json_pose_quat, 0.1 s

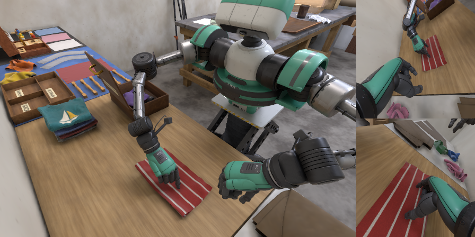R 488 37 15, -7 -1 -100, -2 100 0, 57, tips 15 -2 125, 15 96 126, 6 43 73, -10 40 65, -21 39 59. L 469 273 184, 9 0 -100, -34 94 -3, 19, tips 15 -23 125, 15 -71 126, 7 -44 74, -10 -40 66, -21 -39 59. Base. Camera 749 384 641, -51 -59 -63, -75 66 0
{"right": {"position": [0.488, 0.037, 0.015], "rotation": [0.036, 0.009, -0.999, 0.002], "gripper": 0.057, "thumb": [0.015, -0.002, 0.125], "index": [0.015, 0.096, 0.126], "middle": [0.006, 0.043, 0.073], "ring": [-0.010, 0.040, 0.065], "little": [-0.021, 0.039, 0.059]}, "left": {"position": [0.469, 0.273, 0.184], "rotation": [0.044, -0.171, 0.984, -0.006], "gripper": 0.019, "thumb": [0.015, -0.023, 0.125], "index": [0.015, -0.071, 0.126], "middle": [0.007, -0.044, 0.074], "ring": [-0.010, -0.040, 0.066], "little": [-0.021, -0.039, 0.059]}, "base": [0.000, 0.000, 0.000]}

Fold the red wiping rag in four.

{"right": {"position": [0.488, 0.036, 0.010], "rotation": [0.036, 0.005, -0.999, 0.009], "gripper": 0.026, "thumb": [0.016, 0.021, 0.126], "index": [0.016, 0.075, 0.128], "middle": [0.006, 0.043, 0.070], "ring": [-0.010, 0.040, 0.062], "little": [-0.021, 0.039, 0.056]}, "left": {"position": [0.470, 0.273, 0.183], "gripper": 0.020, "middle": [0.006, -0.044, 0.074]}}
